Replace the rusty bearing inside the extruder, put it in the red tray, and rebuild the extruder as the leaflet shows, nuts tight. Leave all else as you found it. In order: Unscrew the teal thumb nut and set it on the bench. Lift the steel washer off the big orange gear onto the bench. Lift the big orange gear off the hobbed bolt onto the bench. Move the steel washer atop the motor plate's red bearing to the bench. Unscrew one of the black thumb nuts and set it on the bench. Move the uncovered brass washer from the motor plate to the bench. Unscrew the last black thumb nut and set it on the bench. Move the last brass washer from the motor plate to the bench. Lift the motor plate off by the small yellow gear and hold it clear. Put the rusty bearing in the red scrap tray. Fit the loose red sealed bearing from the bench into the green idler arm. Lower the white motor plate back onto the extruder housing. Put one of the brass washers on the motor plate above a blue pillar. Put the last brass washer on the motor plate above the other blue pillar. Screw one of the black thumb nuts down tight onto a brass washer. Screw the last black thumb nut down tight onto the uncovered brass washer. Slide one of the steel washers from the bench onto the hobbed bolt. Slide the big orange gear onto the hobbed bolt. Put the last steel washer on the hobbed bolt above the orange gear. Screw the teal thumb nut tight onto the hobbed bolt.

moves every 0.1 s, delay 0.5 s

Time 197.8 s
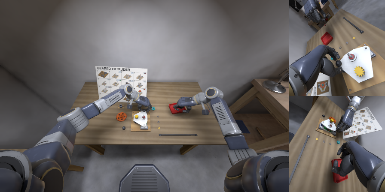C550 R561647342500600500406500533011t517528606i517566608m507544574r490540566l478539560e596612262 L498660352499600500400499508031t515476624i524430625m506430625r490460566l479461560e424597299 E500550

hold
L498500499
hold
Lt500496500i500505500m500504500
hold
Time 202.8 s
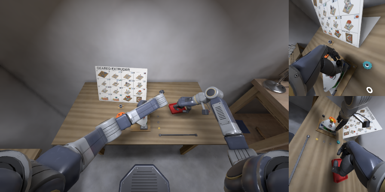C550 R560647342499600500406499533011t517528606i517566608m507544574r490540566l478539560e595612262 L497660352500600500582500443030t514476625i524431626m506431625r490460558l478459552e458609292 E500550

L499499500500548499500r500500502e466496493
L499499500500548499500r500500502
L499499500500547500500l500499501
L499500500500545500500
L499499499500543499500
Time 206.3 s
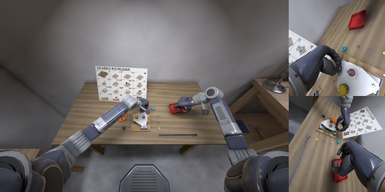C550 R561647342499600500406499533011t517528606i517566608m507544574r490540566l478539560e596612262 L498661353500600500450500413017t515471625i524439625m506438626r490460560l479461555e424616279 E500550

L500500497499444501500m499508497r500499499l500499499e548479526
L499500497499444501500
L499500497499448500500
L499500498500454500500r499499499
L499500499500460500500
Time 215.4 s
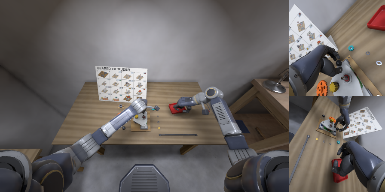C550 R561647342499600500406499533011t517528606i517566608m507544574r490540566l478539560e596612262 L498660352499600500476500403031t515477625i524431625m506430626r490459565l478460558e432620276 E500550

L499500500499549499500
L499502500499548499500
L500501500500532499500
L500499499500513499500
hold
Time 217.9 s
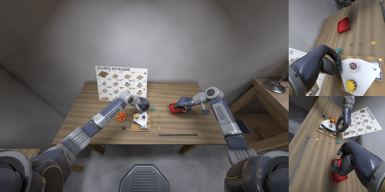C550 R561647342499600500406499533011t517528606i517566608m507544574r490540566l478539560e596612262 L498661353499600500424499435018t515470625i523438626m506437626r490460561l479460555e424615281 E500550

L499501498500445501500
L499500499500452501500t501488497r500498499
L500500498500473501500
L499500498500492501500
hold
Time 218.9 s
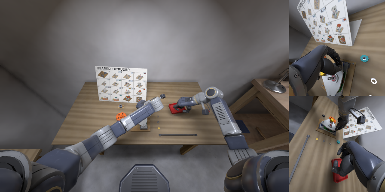C550 R560647342499600500406499533011t517528606i517566608m507544574r490540566l478539560e595612262 L497661352500600500569500427018t515470624i523437625m507437626r490457556l478458551e452615285 E500550

hold
L499498499
L499495499
L499492499
L499491499
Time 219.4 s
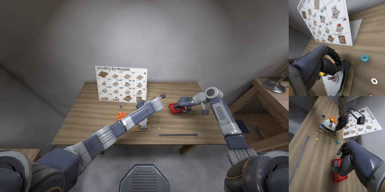C550 R560647342499600500406499533011t517528606i517566608m507544574r490540566l478539560e595612262 L497661353500600500568500427018t515470625i523437625m506437626r490457556l478458551e453615286 E500550

L499494499
L499497499
hold
hold
Lt500487497i500505499m499508497
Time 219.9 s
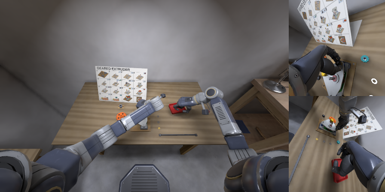C550 R560647342499600500406499533011t517528606i517566608m507544574r490540566l478539560e595612262 L497659353500600500568500427018t515470625i523437625m506437626r490457556l478458551e452615286 E500550

hold
hold
hold
hold
L499499499e497496505
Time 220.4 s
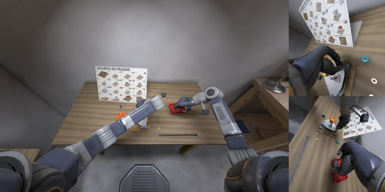C550 R560647342499600500406499533011t517528606i517566608m507544574r490540566l478539560e595612262 L497658353500600500568500427018t515470625i523437625m506437626r490457556l478458551e453615286 E500550

Le493492510
Le491490513
Le492490513
Le493489513
hold
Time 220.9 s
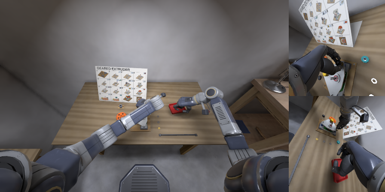C550 R560647342499600500406499533011t517528606i517566608m507544574r490540566l478539560e595612262 L498658353500600500568500427017t514470625i524438625m506437626r490457556l478458551e453615286 E500550

hold
L499499498
hold
hold
L499493499500501500500
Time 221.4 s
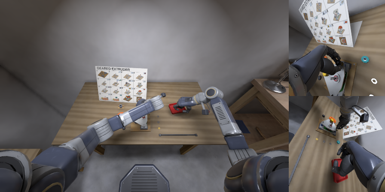C550 R560647342499600500406499533011t517528606i517566608m507544574r490540566l478539560e595612262 L497658353500600500568501427017t514470625i524438625m506437626r490457556l478458551e448610292 E500550

L499486499500505500500
L499484499500515500500e484499502
L498486499500525500500e475501498
L498488499500531500500e470503494
L497490498500533500500e469503491
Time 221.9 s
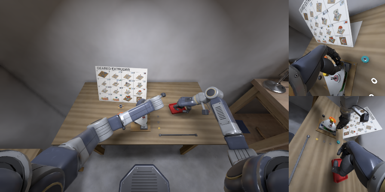C550 R560647342499600500406499533011t517528606i517566608m507544574r490540566l478539560e595612262 L497657352500600500568500427017t514470625i524438625m506437626r490457556l478458551e448609293 E500550

L494493496500528500500e471503490
L490495494500522500500e474504488
L481498488500519500500e471507480
L471499483500517499500e465509471
L462501478500519499500e461510461
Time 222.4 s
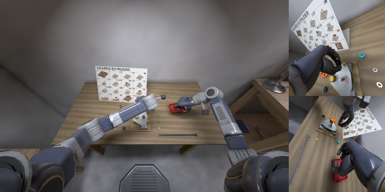C550 R560647342499600500406499533011t517528606i517566608m507544574r490540566l478539560e595612262 L497650353499600500534500406017t514470625i524438625m506437626r490457556l478458551e438610292 E500550

L457504475500522500500e459507453
L455508475500523500500e460500451
L455512475500522500500i498506498e460492454
L456517476499521501500e459483461
L457520477499521501500e459474468
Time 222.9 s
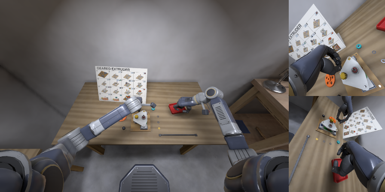C550 R560647342499600500406499533011t517528606i517566608m507544574r490540566l478539560e595612262 L487648347500600500493500400017t514470625i524438625m506437626r490457556l478458551e421613281 E500550

L458521477499521500500e460466475
L459521477499521500500
L464521481500518500500
L472521485500513500500
L485523491500507500500
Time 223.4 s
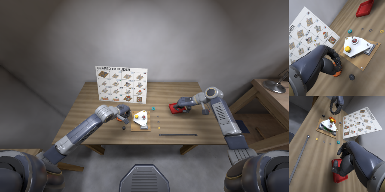C550 R561647342499600500406499533011t517528606i517566608m507544574r490540566l478539560e596612263 L464655333500600501452500412017t514470625i523438625m506437626r490457556l478458551e399612256 E500550

L495523496500503500500
L500517499
L500510500
L500507499
L500506498
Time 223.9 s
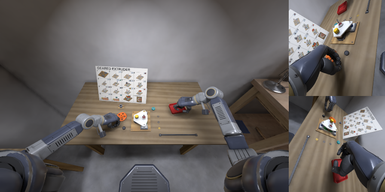C550 R561647342500600500406500533011t517528606i517566608m507544574r490540566l478539560e596612263 L446667323500600500427500431017t514470625i523438625m506437626r490457556l478458551e383595246 E500550

L501503499
hold
hold
R492501501 Lt501490498i500504499m500506498
R482502503500499500500 Lt500497499i500501499m500502499
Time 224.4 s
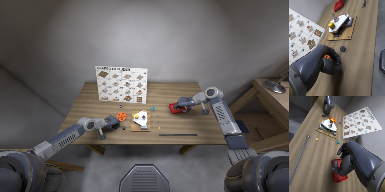C550 R561647342500600500406500533011t517528606i517566608m507544574r490540566l478539560e596612262 L445675323500600500426500432017t514470625i523438625m506437626r490457556l478458551e384597246 E500550

R468504505500497499500 Lt500501500i500499500m500499500
R458505506500497499500e491499516 Lt500502500i500498500m500498500
R452506507500496500500e490499519 L499500499t500503500i500497500m500497500
R451506508501496501500e487499522 L499499498t500504500i500496500m500496500
R450505508501496500500 L499493499t501510499i500491500m500490499r500502504l501502502
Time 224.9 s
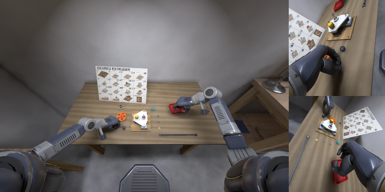C550 R558648343499600500405499533011t517528606i517566608m507544574r490540566l478539560e595612263 L445675323500600500426500432018t514471625i524438625m506438626r490457556l478458551e384597247 E500550

R450504508501496500500 L500485499i500494500m500492499l500501503
R450503508500496501500 L499475501500502500500t501504500m501496500r500502507l501502505
R450502508500497501500 L496467505500504500500t500499500i500499500r500500504l500501503
R451501508501497500500e478490528 L489466515500510501500t500498500r500500504
R454501508501496500500e478489526 L482468525500516501500l500500502
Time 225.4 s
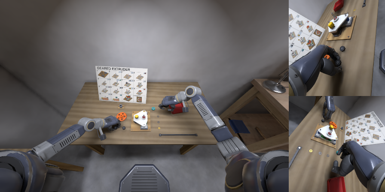C550 R534651347500600500403500526011t517528606i517566608m507544574r490540566l478539560e590612272 L445675323500600500426500432027t514474625i524433625m506433626r490457556l478458551e384597246 E500550

R465508506e479494518 L479468530500519500500r500500502
R478517504 L481469529500519499500
R490519501501499501500 L487475522500514499500r500501501l500500502
R498516498 L492483513500509500500
R502509498 L497492505500505500500r500501501l501500501
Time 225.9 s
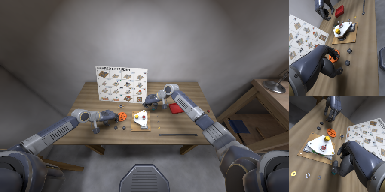C550 R506653352501600500402501518011t517528606i517566608m507544574r490540566l478539560e579608287 L442660328499600500419499441037t515479624i524428625m507427626r490459564l478461556e380590250 E500550

R502503498500500500500
hold
L500499499
hold
hold
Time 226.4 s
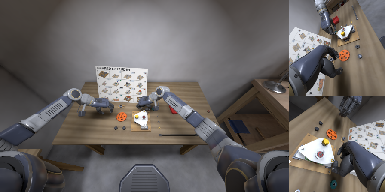C550 R497661353500600500401500516011t517528606i517566608m507544574r490540566l478539560e571608291 L434647340500600500407500464037t515479624i524428625m507427626r490460565l478461559e380583262 E500550

R502499499 L502500499
R503499499
hold
L501499499
hold
hold
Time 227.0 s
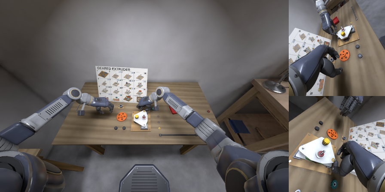C550 R497661353500600500401500516011t517528606i517566608m507544574r490540566l478539560e571608291 L433647340500600500406500465037t515479624i524428625m507427626r490460566l479461559e380583263 E500550

R501504499
R501510498
R501511498
R501509499
R500507499
R500505499
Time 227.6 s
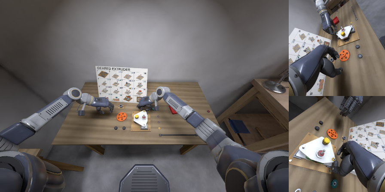C550 R498661353500600500401500516011t517528606i517566608m507544574r490540566l478539560e571608291 L434647340500600500406500465037t515479624i524428625m507427626r490460566l479461559e380583263 E500550

R501502499
hold
hold
Rt500505500i500496500
R501499499
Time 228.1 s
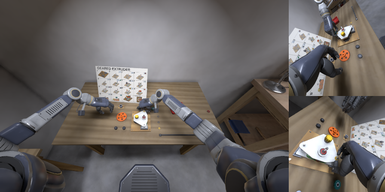C550 R498667353500600500401500516011t517528606i517566608m507544574r490540566l478539560e570609290 L434647340500600500406500465037t515479624i524428625m507427626r490460566l479461559e380583263 E500550

Ri500496501
Rt500502500i500496501
Ri500495500
Rt500502500i501495500
Ri500499500
Rt500501499i500498499r500500499l501500499
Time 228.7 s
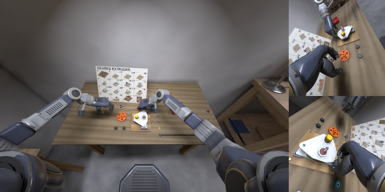C550 R498667353500600500401500516006t517532606i518562607m507544574r490540566l478539560e570609290 L434647340500600500406500465037t515479624i524428625m507427626r490460566l479461559e380583263 E500550

Rt501503497i501496497m500500497r500500497l501500497
R501497499t501501498i501497498
R501494499t500502499m500500497r500500497l500500497
R501492499m500500497r500501497l500501498
R501492499
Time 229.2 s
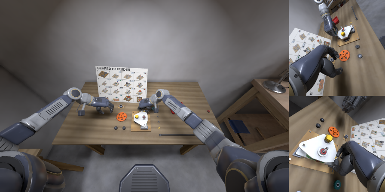C550 R498667353500600500401500516002t517533607i518558608m507544574r490540566l478539560e570609290 L434647340500600500406500465037t515479624i524428625m507427626r490460566l479461559e380583263 E500550

R501493499m500500498
R500493499
hold
R501498499
hold
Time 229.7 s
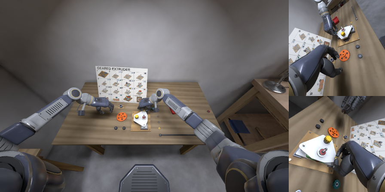C550 R498665353500600500401500516003t518533606i519558608m507544570r490541561l479540555e570609290 L434647340500600500406500465037t515479624i524428625m507427626r490460566l479461559e380583263 E500550

hold
R501491499
R502481498e506494504
R509476494e512495500
R518477489e517500492
R531487481500501500500e522507480
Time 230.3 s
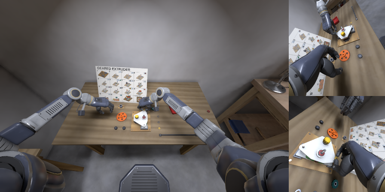C550 R498663353500600500401500516003t517533607i519558608m507544568r490541561l479540555e571609290 L434647340500600500406500465037t515479624i524428625m507427626r490460566l479461559e380583263 E500550

R542499476
R545510474
R543518474t500503499i500496499l500500499
R541524475499501500500t500503498m500500499r500501499
R540527477t501504498i501495498m500500498r500501498l500501498
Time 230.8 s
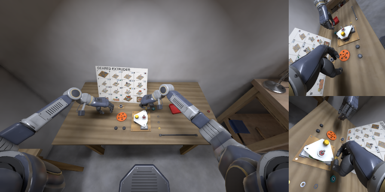C550 R503653350500600501401500516003t517533607i519558608m507544568r490541561l479540555e576608289 L434647340500600500406500465037t515479624i524428625m507427626r490460566l479461559e381583263 E500550

R536528479t501505498m500501498r500501498e503510468
R530528482m500501498r500501498
R518528489
R507527495t500504498
R502520499i500496498
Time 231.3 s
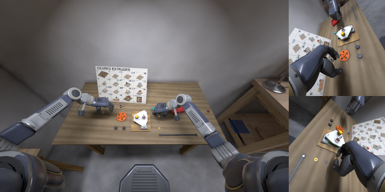C550 R527661337500600500402499518003t518533607i518558609m507544568r490542560l478540554e585617268 L434647340500600500406500465037t515479624i524428625m507427626r490460566l479461559e380583263 E500550

R500512499t500503498m500499501r500499501
R500508499m500499502l501499501
R501506499r500499502
R501503499
hold
